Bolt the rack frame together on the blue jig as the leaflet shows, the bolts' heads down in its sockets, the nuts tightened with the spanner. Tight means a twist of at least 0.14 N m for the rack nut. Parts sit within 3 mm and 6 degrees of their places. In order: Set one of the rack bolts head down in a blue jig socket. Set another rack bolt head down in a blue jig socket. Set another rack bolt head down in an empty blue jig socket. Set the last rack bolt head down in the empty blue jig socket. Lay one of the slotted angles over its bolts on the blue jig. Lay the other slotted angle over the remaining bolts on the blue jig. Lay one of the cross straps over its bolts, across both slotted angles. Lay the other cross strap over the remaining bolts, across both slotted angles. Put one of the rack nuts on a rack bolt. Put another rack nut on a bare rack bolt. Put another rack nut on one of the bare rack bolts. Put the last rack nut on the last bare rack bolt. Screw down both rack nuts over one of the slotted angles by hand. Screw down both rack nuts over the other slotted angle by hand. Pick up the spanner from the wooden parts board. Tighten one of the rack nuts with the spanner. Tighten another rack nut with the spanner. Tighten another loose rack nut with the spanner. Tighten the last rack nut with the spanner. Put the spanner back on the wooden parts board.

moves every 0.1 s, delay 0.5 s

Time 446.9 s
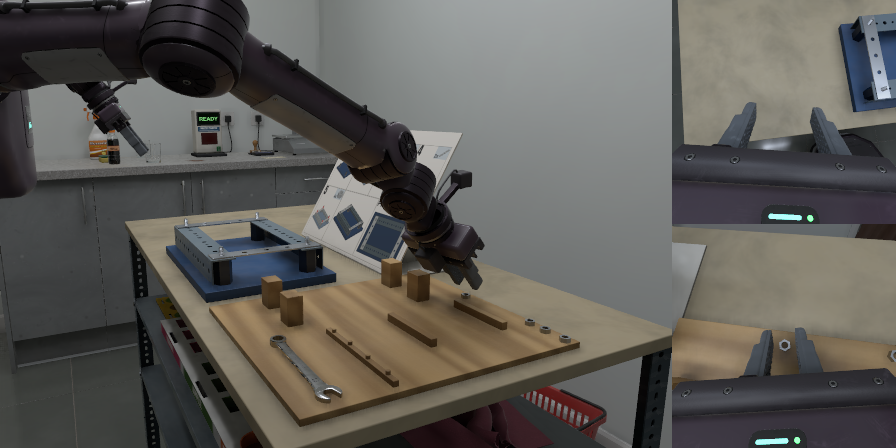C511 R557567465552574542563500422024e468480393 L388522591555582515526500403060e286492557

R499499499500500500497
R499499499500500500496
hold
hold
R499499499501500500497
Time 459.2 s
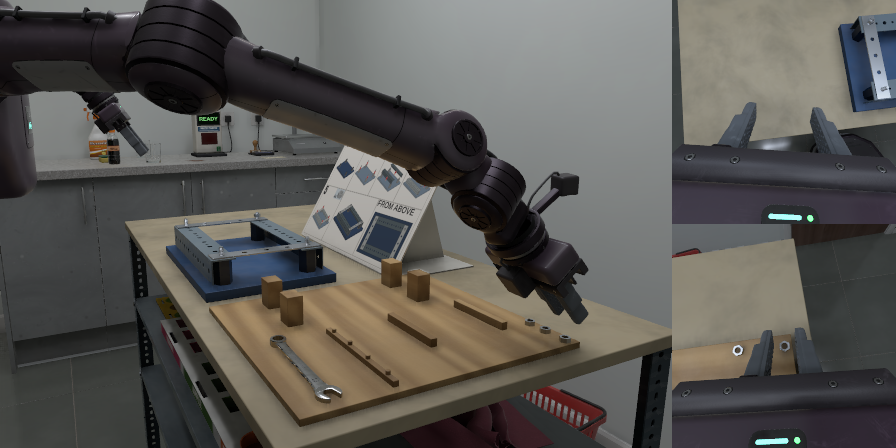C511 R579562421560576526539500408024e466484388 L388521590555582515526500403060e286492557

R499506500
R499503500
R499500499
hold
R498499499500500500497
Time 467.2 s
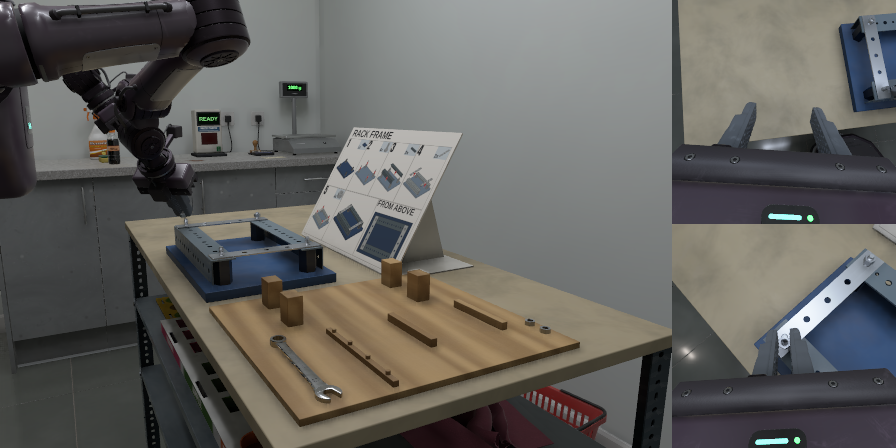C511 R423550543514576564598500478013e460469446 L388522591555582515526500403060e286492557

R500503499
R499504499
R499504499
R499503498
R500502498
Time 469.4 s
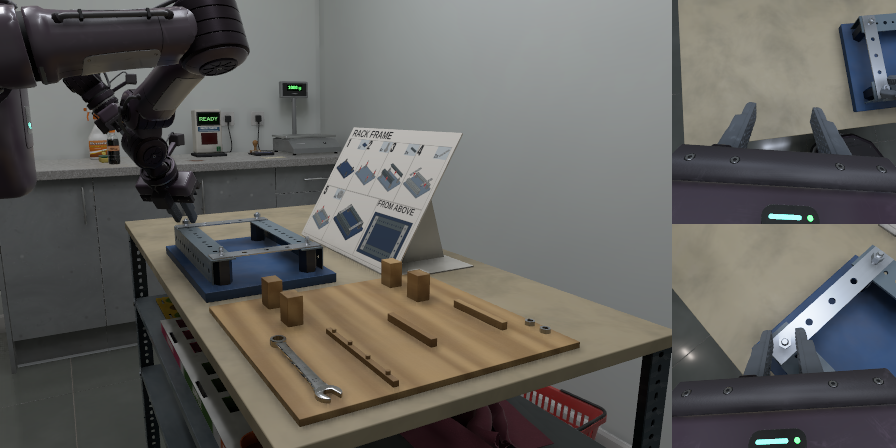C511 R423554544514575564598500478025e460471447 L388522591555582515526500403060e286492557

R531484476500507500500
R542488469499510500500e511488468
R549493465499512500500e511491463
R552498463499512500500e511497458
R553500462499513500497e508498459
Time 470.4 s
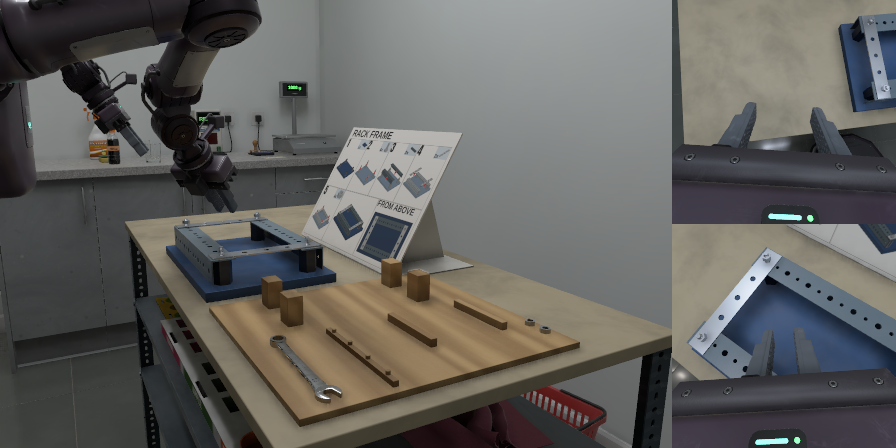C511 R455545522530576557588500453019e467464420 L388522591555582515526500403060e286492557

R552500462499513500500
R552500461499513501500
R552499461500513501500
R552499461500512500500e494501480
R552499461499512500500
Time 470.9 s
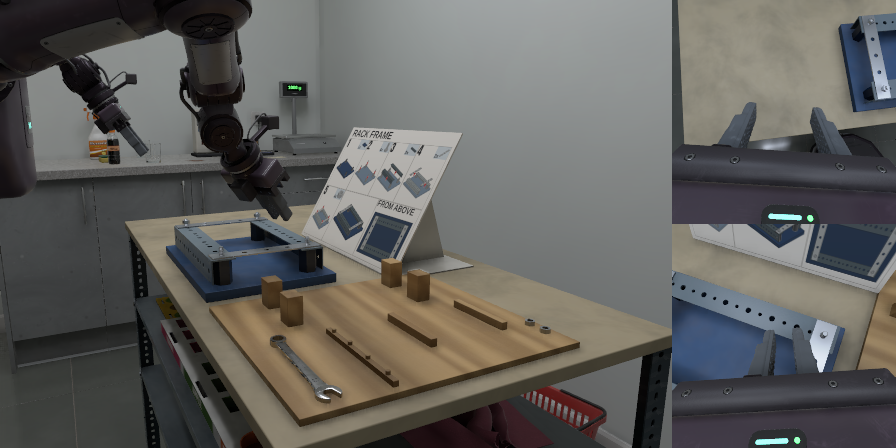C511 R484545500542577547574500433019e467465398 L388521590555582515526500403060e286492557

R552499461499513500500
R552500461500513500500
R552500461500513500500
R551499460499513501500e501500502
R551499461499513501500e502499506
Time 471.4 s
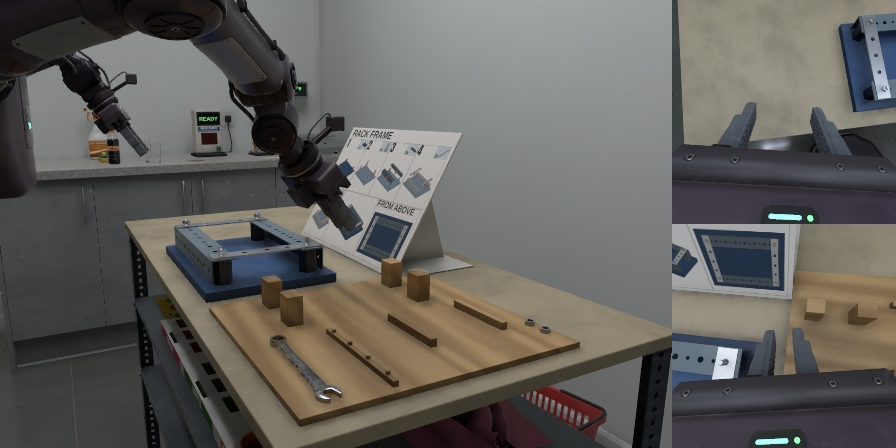C511 R514545479551578535556500417019e464467384 L388522590555582515526500403060e286492557

R551500462500513500500e504504509
R550503462500512500500e505504513
R546510464500511500500e508508518
R542518468500511500500
R533526474500509500500
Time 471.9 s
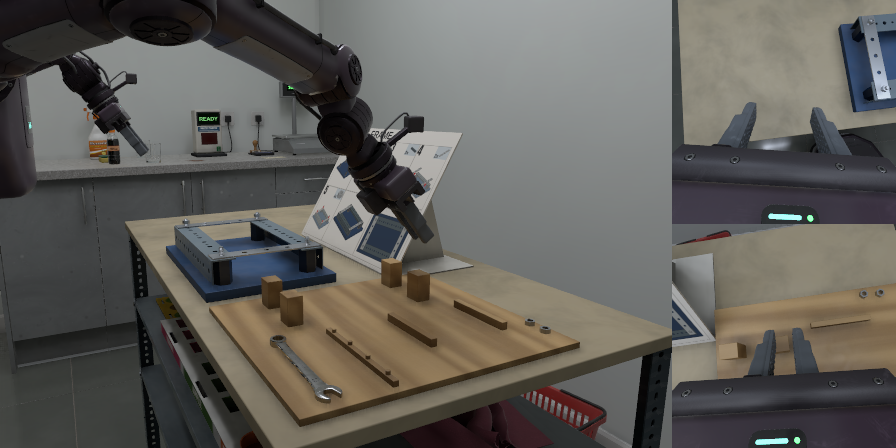C511 R543545457557580521534500406019e463468383 L388521590555582515526500403060e286492557

R524530481500506500500
R514526489500504500500
R507518495
R502508498500501499500
hold
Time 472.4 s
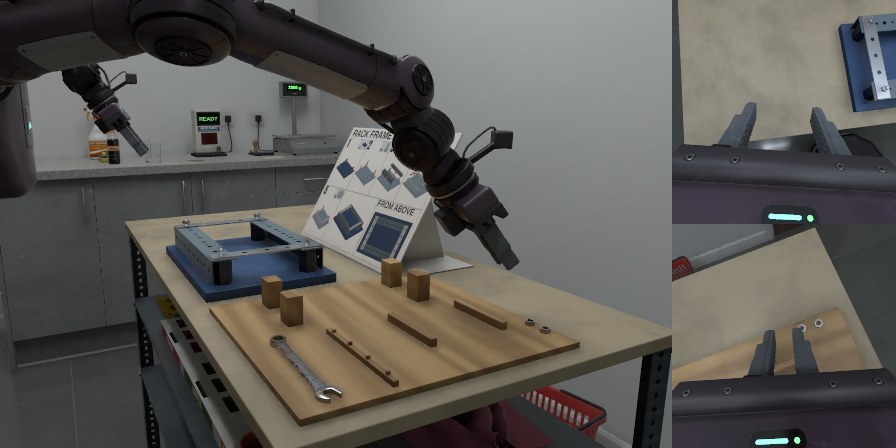C511 R567553438559580508514500401019e467474392 L388522590555582515526500403060e286492557

hold
hold
hold
hold
hold
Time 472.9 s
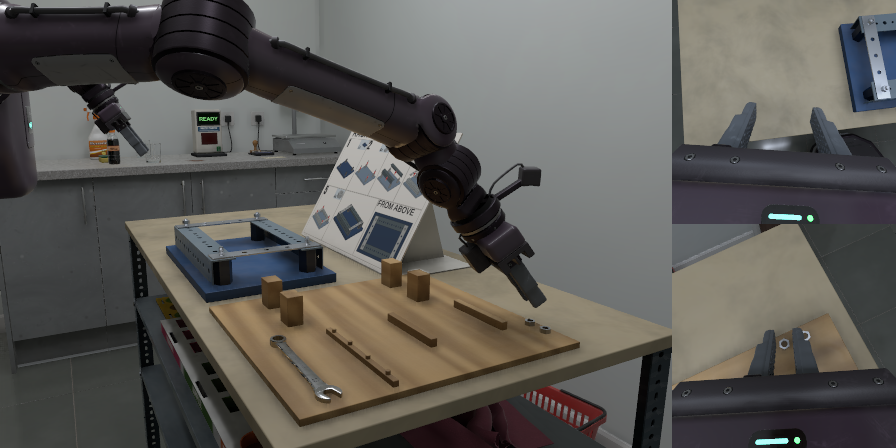C511 R572562435560580506509500400019e469480396 L388522590555582515526500403060e286492557

R498499500
hold
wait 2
R499502499
R499506500500499500500
R499509500
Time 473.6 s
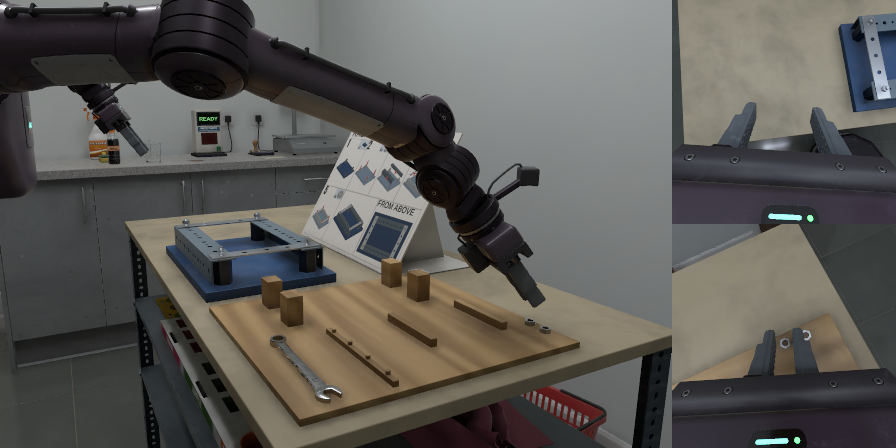C511 R572562435560580506509500400019e469480396 L388522590555582515526500403060e286492557

R499511499500499500500
R498512499
R499510499500499500500
R499506499
R499503500
R499501500
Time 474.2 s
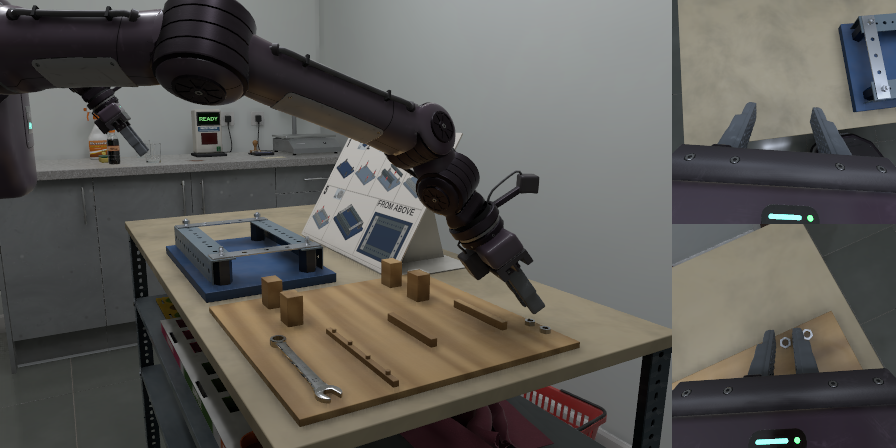C511 R572566435559580506511500401019e469482397 L388522590555582515526500403060e286492557

hold
hold
R499499499500500500497
hold
hold
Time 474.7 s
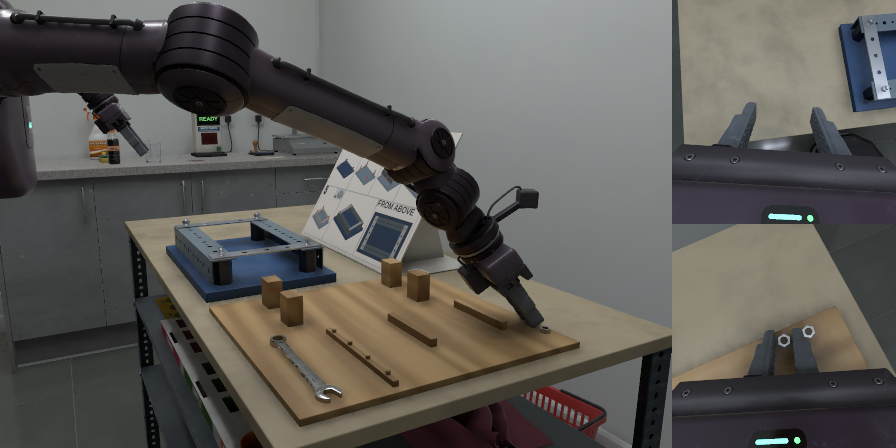C511 R572570435559580507512500401019e469484398 L388522590555582515526500403060e286492557

hold
hold
R499499500500500499497
hold
R499499499500500500497
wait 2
R499499499500500500496
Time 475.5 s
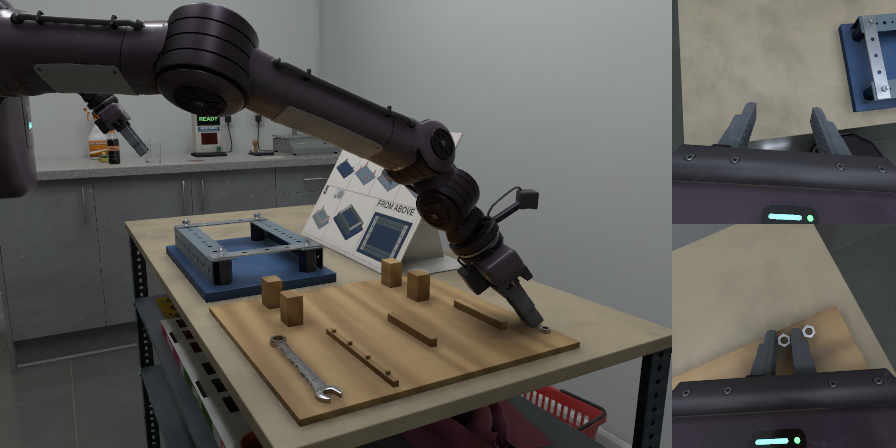C511 R572570435560580507512500401013e469484398 L388522590555582515526500403060e286492557

R499499499500500500508
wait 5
R498494500
R496486500
R491474501500498500500
R485464503500496500500
R474459508500494500500
R462461512500491501500e489475471
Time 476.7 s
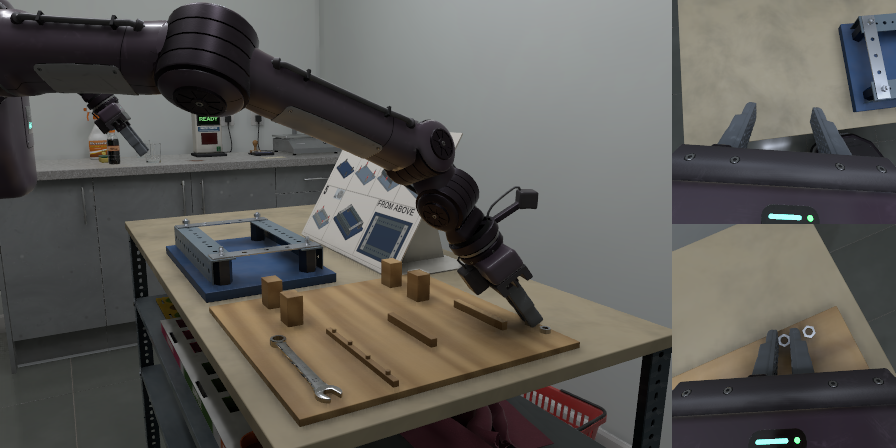C511 R572570435559580507512500401012e469483398 L388522590555582515526500403060e286492557

R452470515500489501500
R444482518500487500500
R439492521500485500500
R436497521500484501500
R435500521500484501500
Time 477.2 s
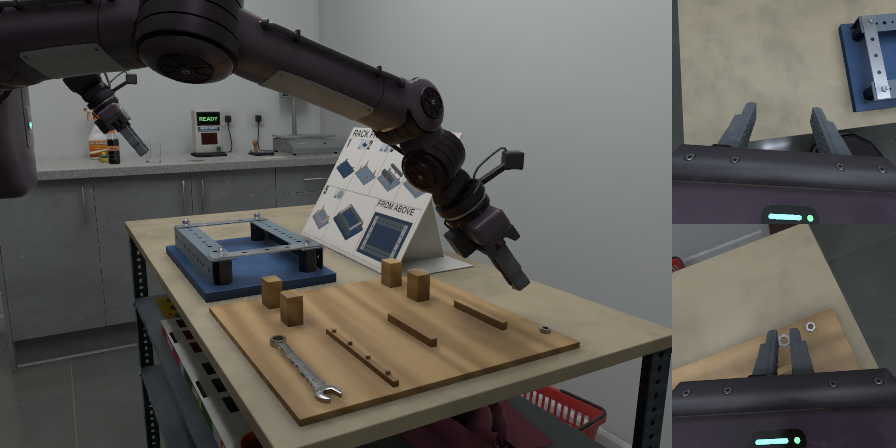C511 R563552439559580511519499402012e465472384 L388522590555582515526500403060e286492557

R435501522500484501500e488502482
R435501522500484501500e490501486
R435501522500484501500e493500491
R437501526500484500500
R441501530500483500500
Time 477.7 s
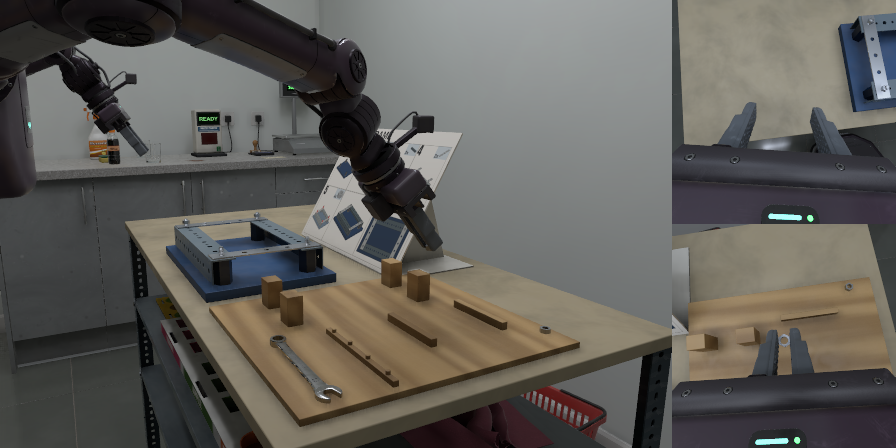C511 R531545450554580526544499410012e456470368 L388522590555582515526500403060e286492557

R445501534500483501500
R447500536500484501500e514492521
R446501528500485501500e512492520
R444502517500487500500e508496514
R445505504501490500500e503501505
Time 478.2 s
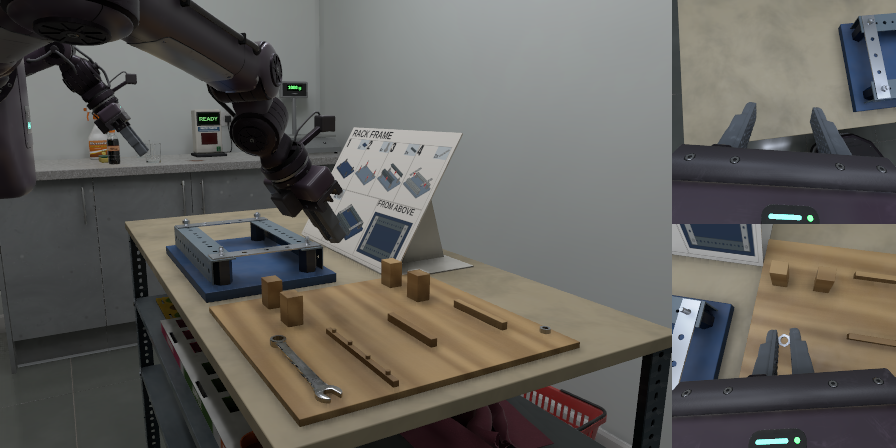C511 R496545464544580541569499428012e453470364 L388521590555582515526500403060e286492557

R451508495501492500500e500503499
R465508493500494501500
R478507495500497501500
R490504497
R497501499
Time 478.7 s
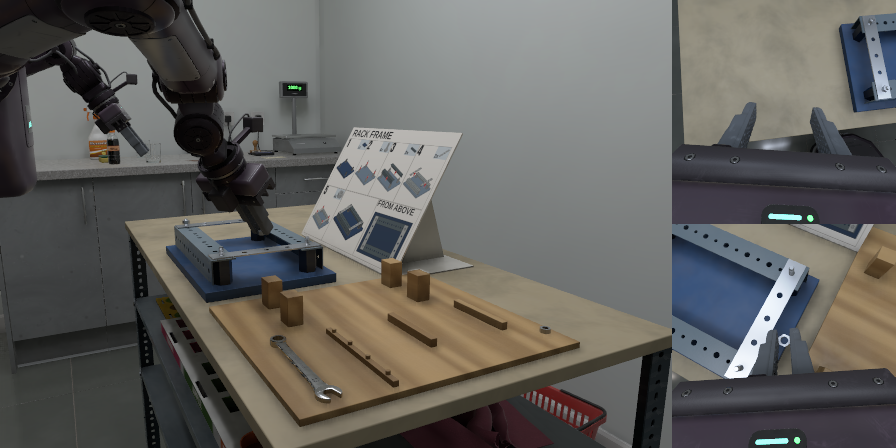C511 R466546479531580551587499450012e458468372 L388522591555582515526500403060e286492557

hold
hold
hold
hold
R500500498
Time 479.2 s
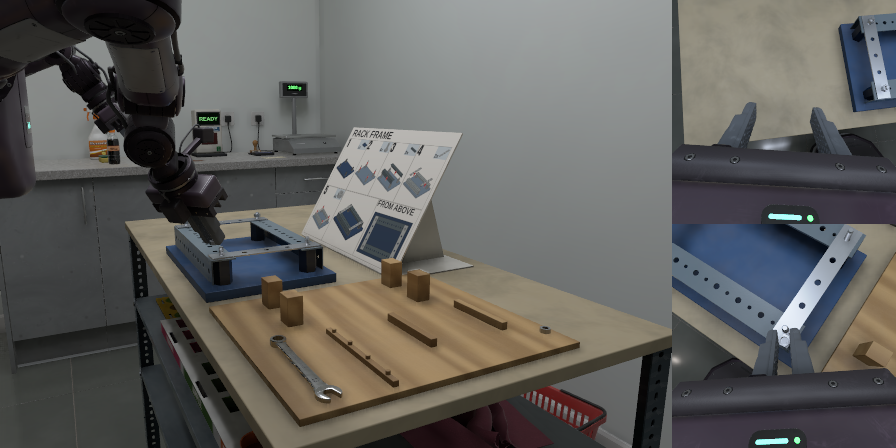C511 R452550477526580554590500456012e458469372 L388522591555582515526500403060e286492557

R501500498
hold
hold
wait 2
R500500500
R501500502
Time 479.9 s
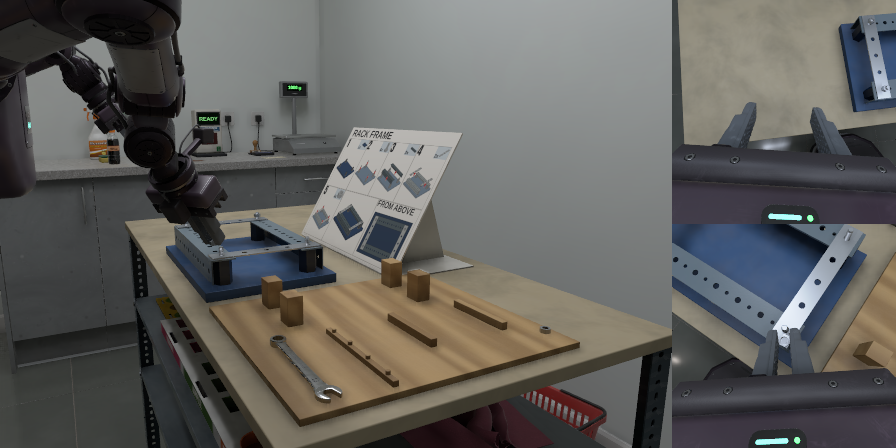C511 R453550477526580554590500456012e458469372 L388522591555582515526500403060e286492557

R502500504
R502500504
R501500504
R501500504
R502501503
R501503501
R500504500
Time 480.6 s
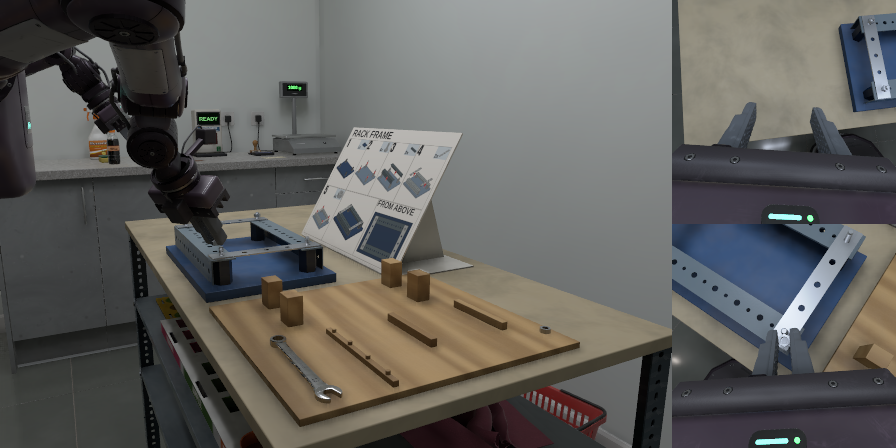C511 R453550479526580554590500456012e459469374 L388522591555582515526500403060e286492557

R500504499
R500505499
R499505499
R499504499
hold
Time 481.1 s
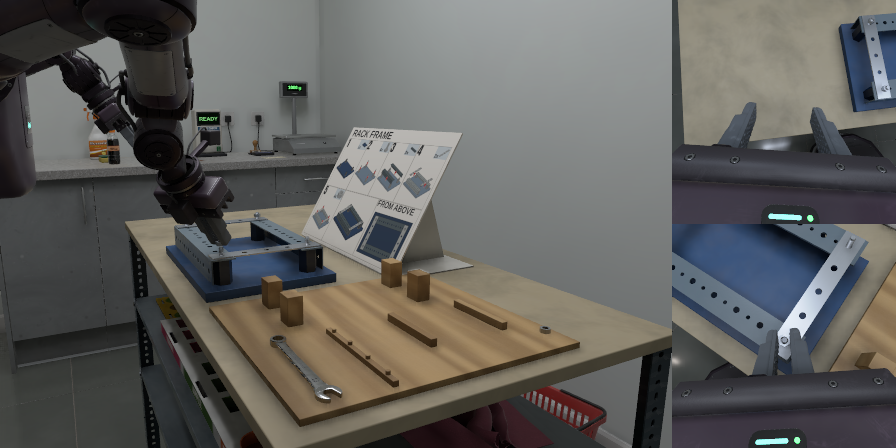C511 R454551481526580553590500456012e461469376 L388522591555582515526500403060e286492557

hold
R499500499
hold
hold
R499500499500499500512
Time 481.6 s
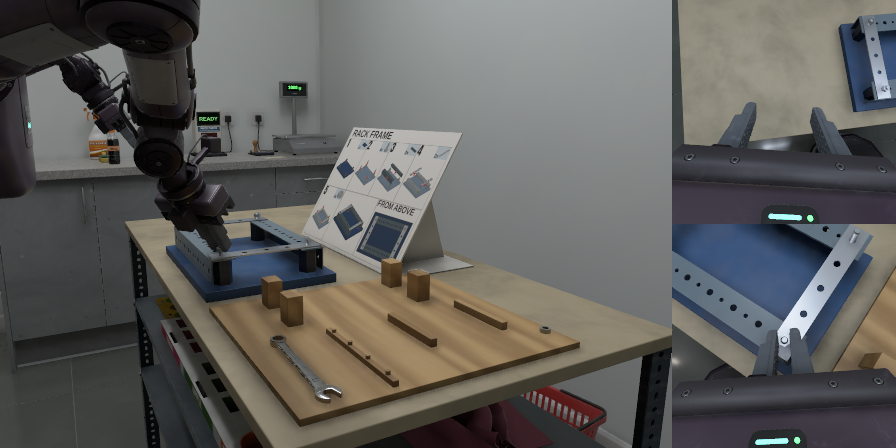C511 R454554481526580554590500456012e461471377 L388522591555582515526500403060e286492557

hold
R499500498500500500500
hold
R500499499
hold
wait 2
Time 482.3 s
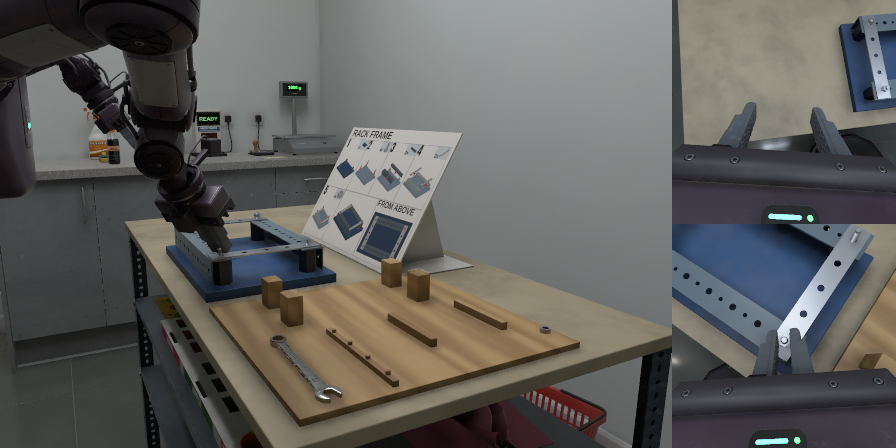C511 R454554481526580554590500457024e461471377 L388522591555582515526500403060e286492557

R501495499
R504490500
R515485501500502500500
R528482502500503500500
R541485499501505500500e494494491
R551489492501507500500
R554494478501509499500
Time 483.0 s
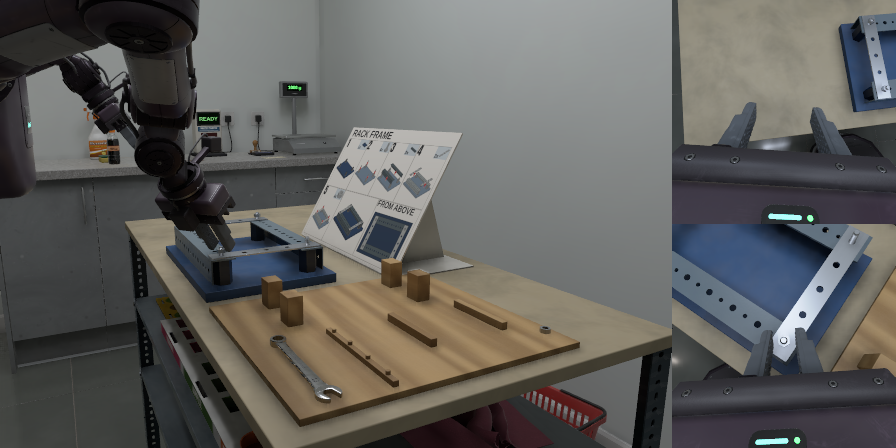C511 R455552481526580554590500456024e461470376 L388522591555582515526500403060e286492557

R552498466501511499500
R551499460501512499500
R553499460501512499500e484506479
R557500465501511499500
R561499471500511499500
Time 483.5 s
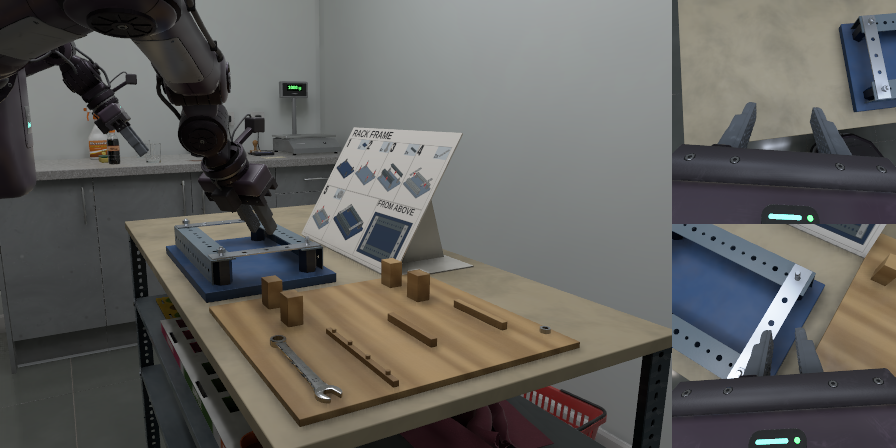C511 R479545477533580551584500446024e456469369 L388522591555582515526500403060e286492557

R562500473500512500500
R562499474501511499500
R562499473501511499500
R562498472501512499500e513496517
R562499473500511498500e515493522
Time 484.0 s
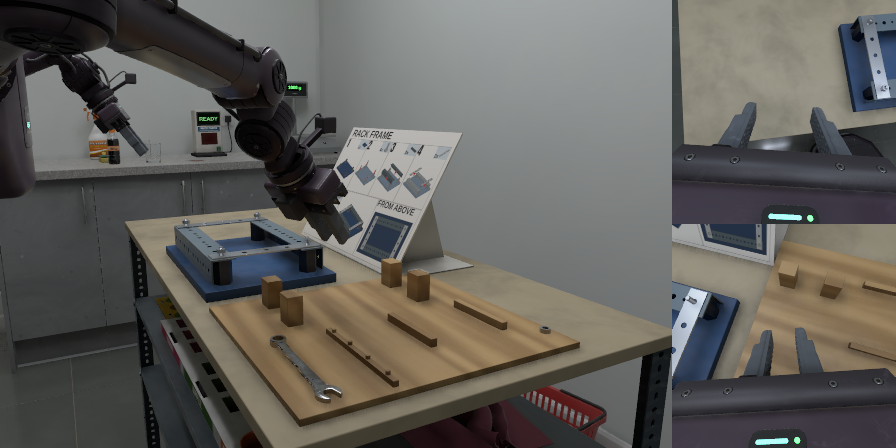C511 R510545457544578544571500429024e450473360 L388521590555582515526500403060e286492557

R562501474500511498500
R559507475500511499500
R553516477501510499500
R543525481501508499500
R533531485500506499500
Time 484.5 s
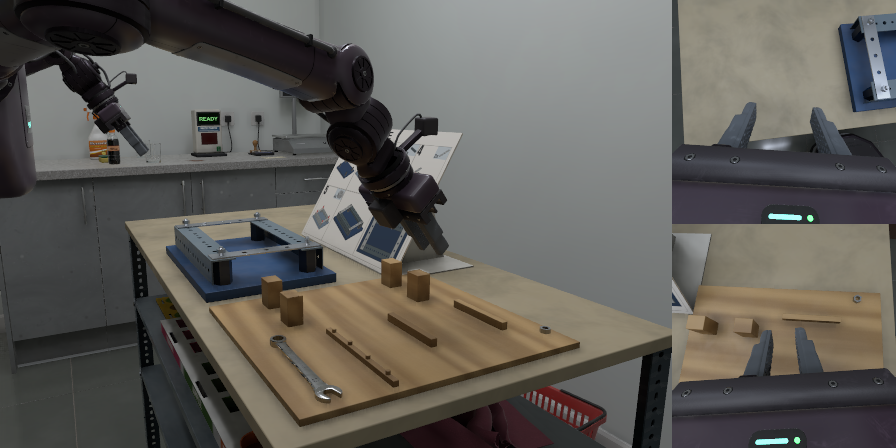C511 R545546442553577534554500416024e456471368 L388521590555582515526500403060e286492557

R520528491500504499500
R509520496500503499500
R502509498
R499502499
hold
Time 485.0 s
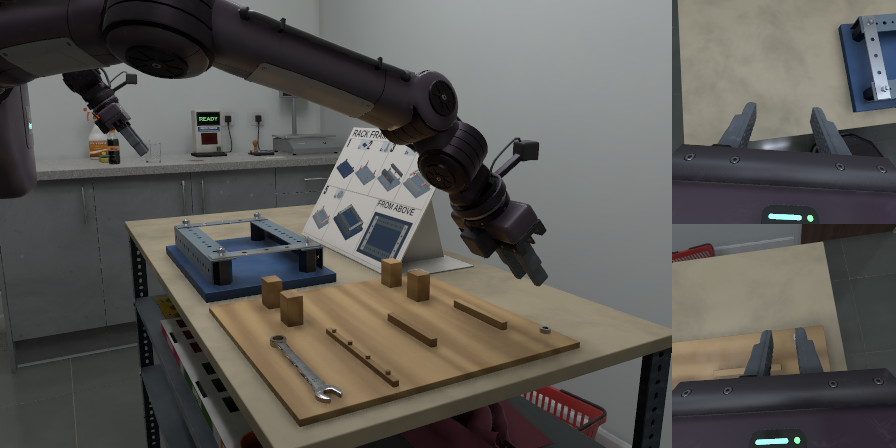C511 R573556430559577525539500408024e465478384 L388521590555582515526500403060e286492557

hold
hold
hold
R498499501
hold
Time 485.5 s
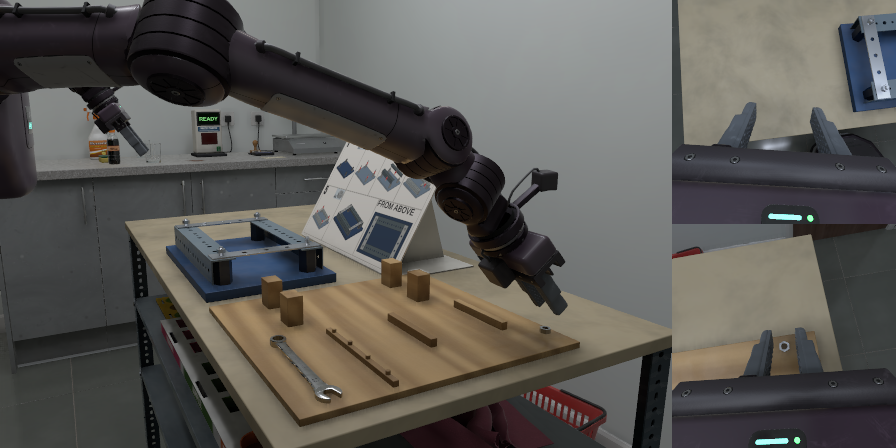C511 R575562428560576524537500407024e466482388 L388521590555582515526500403060e286492557

hold
hold
R499502499
R499505499
R499509500500501500500
R499511500
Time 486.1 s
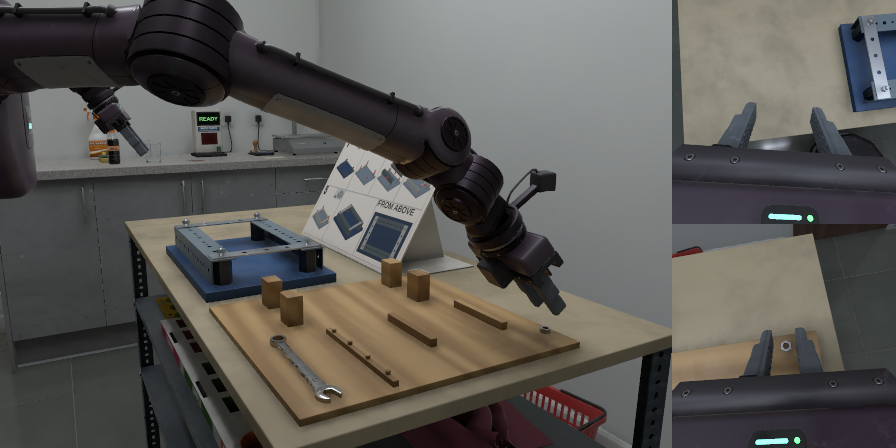C511 R575562429560576524537500407024e466482388 L388521590555582515526500403060e286492557

R499511500
R499509499
R499506500
R499503499500501499500
R499500499
R499499499500500500500
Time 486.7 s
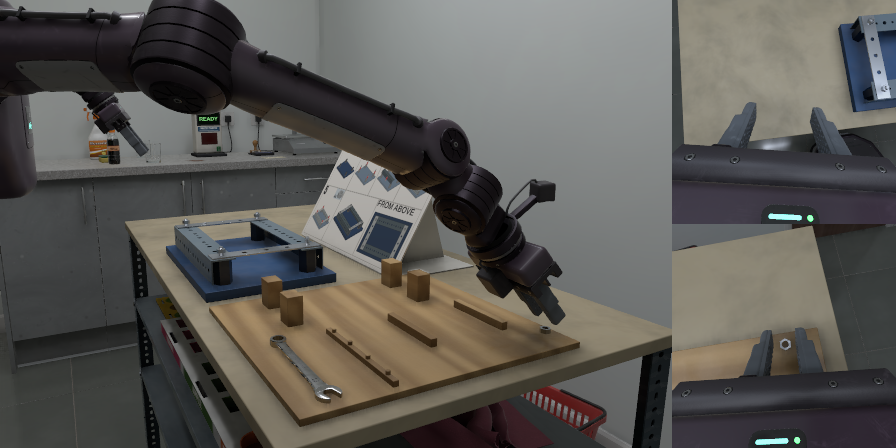C511 R575567429560577523536500407024e467485390 L388522590555582515526500403060e286492557

hold
R498499500500500500497
R498499500500500500496
R499499499
hold
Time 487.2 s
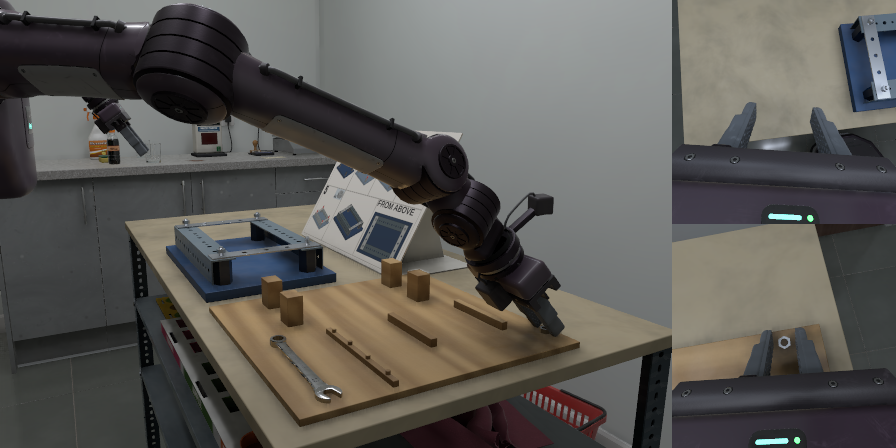C511 R575569429561576523535500406024e467486390 L388521590555582515526500403060e286492557

hold
R499499500500500500497
hold
R499499499500500500497
hold
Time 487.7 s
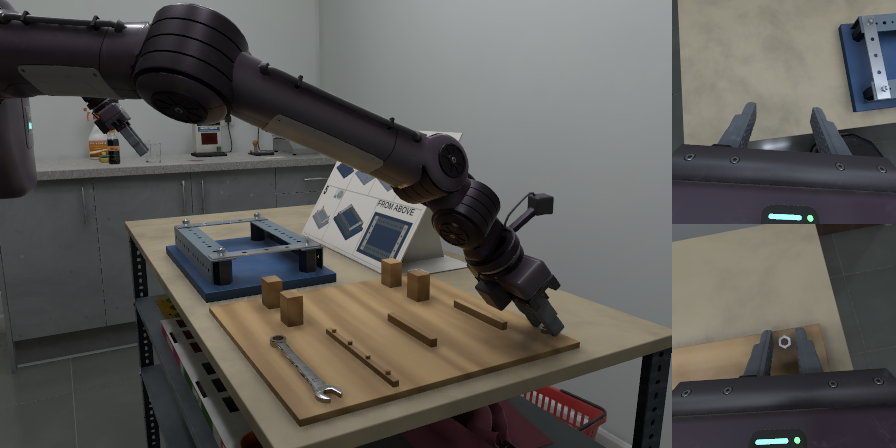C511 R575570429560576523535500406024e467486390 L388521590555582515526500403060e286492557

R499499499500500500497
hold
R499499500500500500497
hold
hold
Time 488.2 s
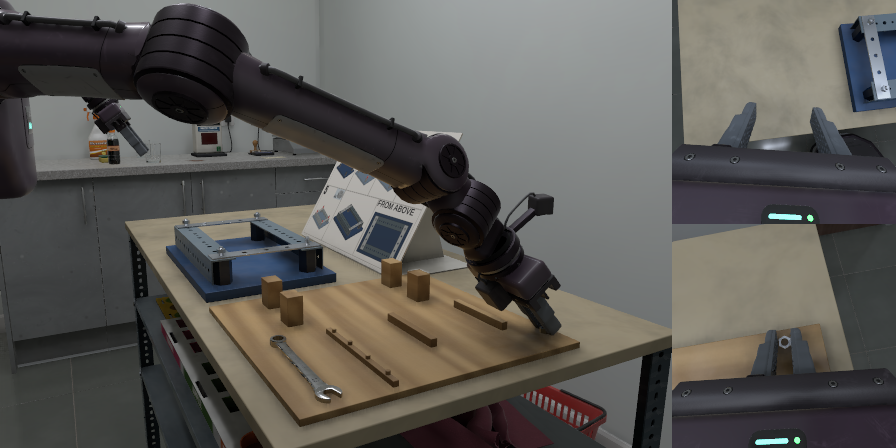C511 R575570429560576523535500407014e467486390 L388522590555582515526500403060e286492557

R498494500
R497488501
R494477503500499499500
R489467507500497500500
R480460513500495500500
R472460520500493500500
R463468527500490500500e491481482
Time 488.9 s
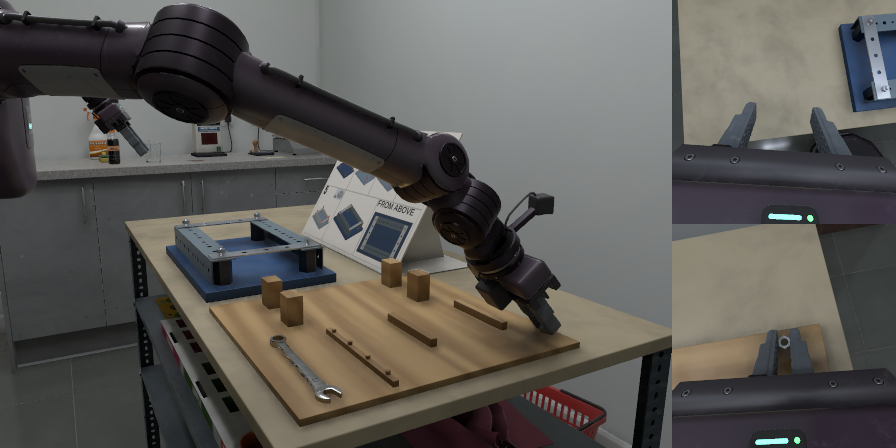C511 R575568429560577523535500406012e467484389 L388522590555582515526500403060e286492557

R456478532500488501500e491486484
R452488535500487501500e492493486
R449496537500487500500e494495490
R448499539500487500500
R448500538500486501500
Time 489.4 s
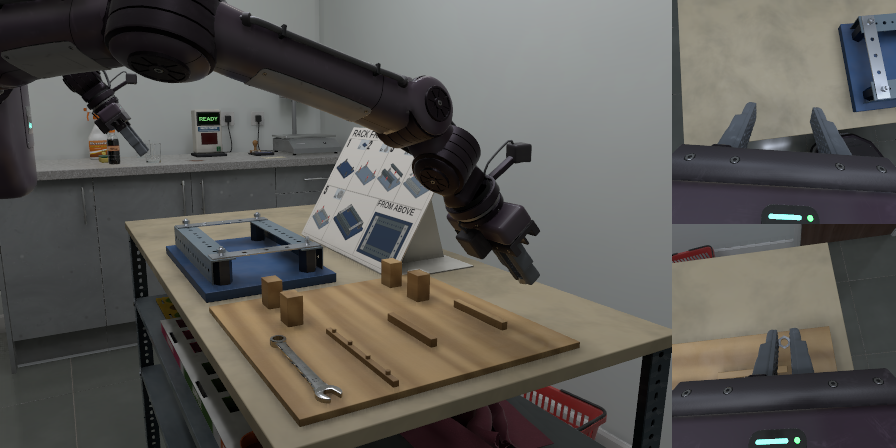C511 R565549437559576528544499410012e462473378 L388521590555582515526500403060e286492557

R448500538501486501500
R447500537501486500500
R447499537500486500500e503497506
R448499537500487500500e506493513
R448501538500487501500
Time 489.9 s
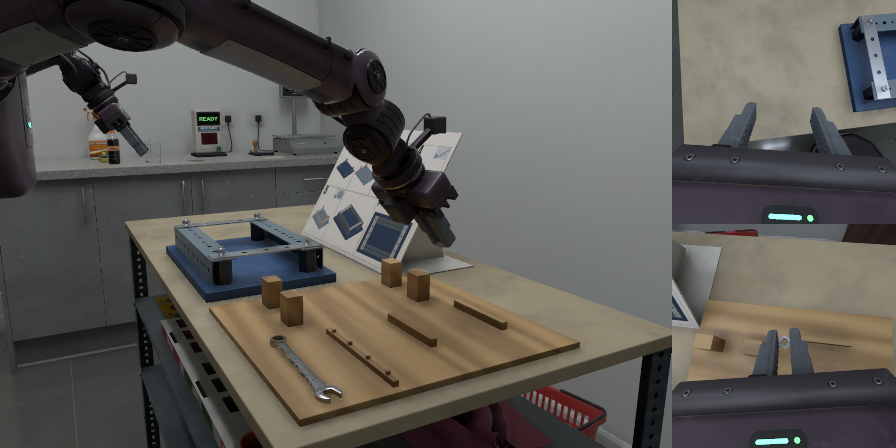C511 R538545458550576541565499424012e458470372 L388522590555582515526500403060e286492557

R449502536500487501500
R455505531500488500500
R462508525500490500500
R474508517501493500500
R485507510501496500500
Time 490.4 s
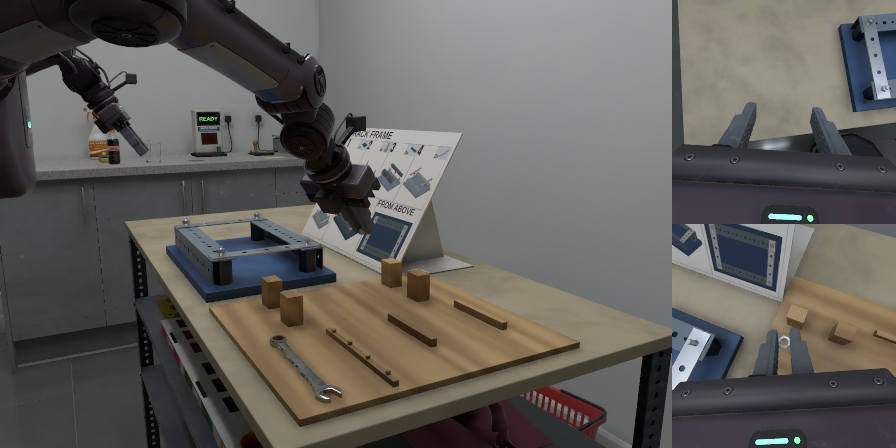C511 R509545479537576553582499443012e460469376 L388522590555582515526500403060e286492557

R493504504500498500500
hold
hold
hold
hold
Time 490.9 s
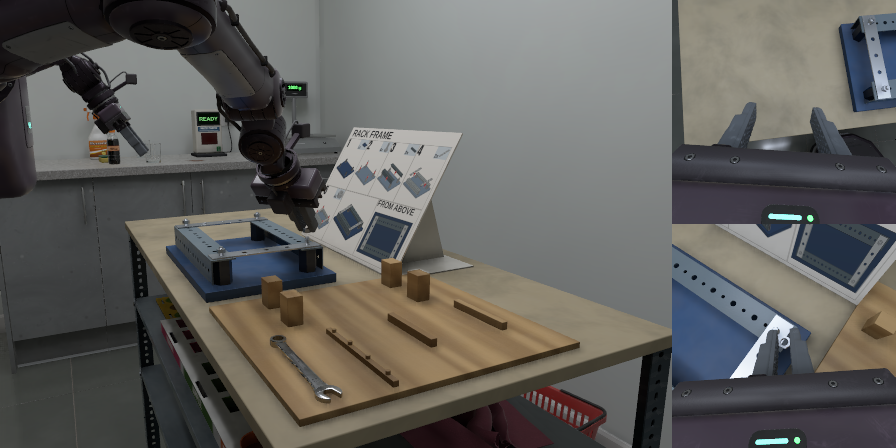C511 R489549494527576559591499459012e464470383 L388522591555582515526500403060e286492557

R500499498
hold
R500499498
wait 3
R500500499
R500500501
R501500502
